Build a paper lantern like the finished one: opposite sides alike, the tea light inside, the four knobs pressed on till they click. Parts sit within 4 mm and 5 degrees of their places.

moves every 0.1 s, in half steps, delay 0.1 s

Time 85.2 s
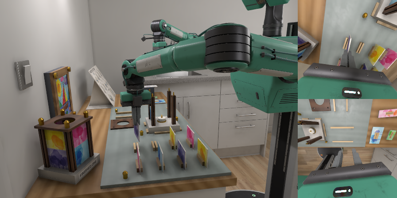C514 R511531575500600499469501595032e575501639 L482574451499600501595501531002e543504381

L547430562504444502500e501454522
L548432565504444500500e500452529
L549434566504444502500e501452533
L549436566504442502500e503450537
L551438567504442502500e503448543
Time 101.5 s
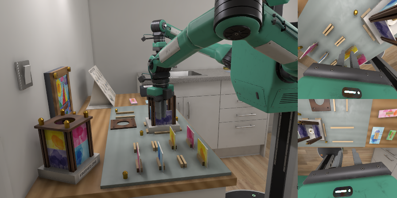C514 R511531575500600499469501595032e575500639 L506573457500600501574500567017e548484382

L496502406498536499500e536518435
L498502407498536499500e537520438
L497502409500538500500e540518439
L498504411499538502500
L497506413499536502500
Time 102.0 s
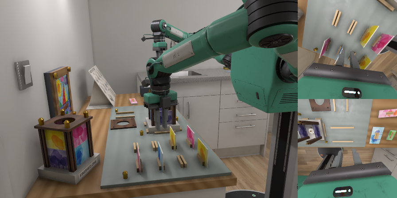C514 R511531575500600499469501595032e575501639 L504574431500600501593500537017e559489364

L498508427500532500500
L498512446500526500500
L500518471500518500500
L500524489498510499500e495508502
L501522498e490504507
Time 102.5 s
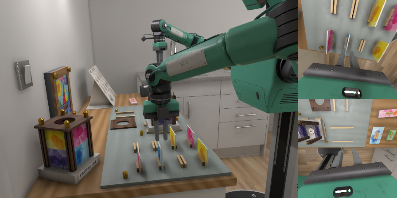C514 R511531575500600499469501595032e575501639 L503578417500600501599500514017e566495353

L502510501500502500500
hold
hold
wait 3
L502500501
hold
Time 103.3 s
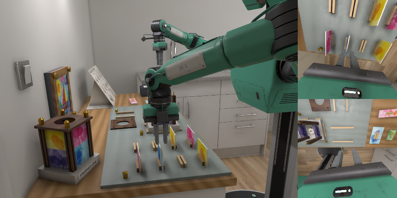C514 R511531575500600499469501595032e575501639 L503581417500600500599500512017e566495354

hold
hold
L500516500499500502500
L498534499
L499538497
L501530498
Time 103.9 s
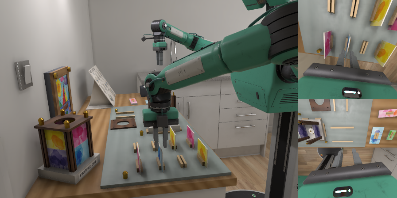C514 R511531575500600499469501595032e575501639 L503585417500600500599500512017e564497354

L503516499499500502500
L501504498
hold
L503498499500500500483
hold
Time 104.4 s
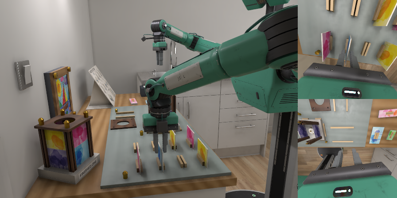C514 R511531575500600499469501595032e575501639 L503589417499600500599501512017e563499355

hold
hold
hold
hold
L503484499e501488503
L503468503
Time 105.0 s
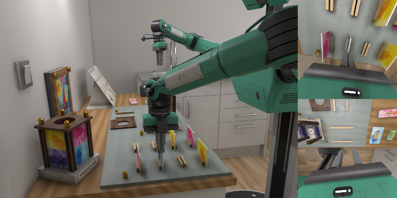C514 R511531575500600499469501595032e575501639 L503588417499600500599501512002e563499355

L507458527
L514456552
L518450574503500499500e478470534
L521446586
L523444591504500502500
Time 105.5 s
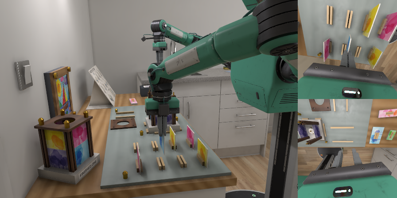C514 R511531575500600499469501595032e575501639 L505577430500600501599500512002e562493359

L522444593504500502500
L521446590e472468553
L521446590503500499500e474464558
L521446590504500500500e476466559
L521444590e478470560
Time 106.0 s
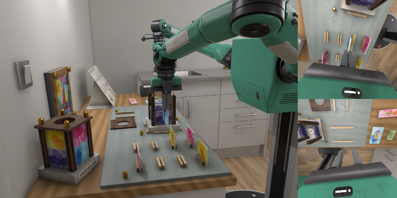C514 R511531575500600499469501595032e575501639 L511562455499600503599501512002e555483373

L521444590504500502500e479472563
L521446590e480472565
L523446591504500500500e481472566
L523446591e484474570
L521446590e488476571
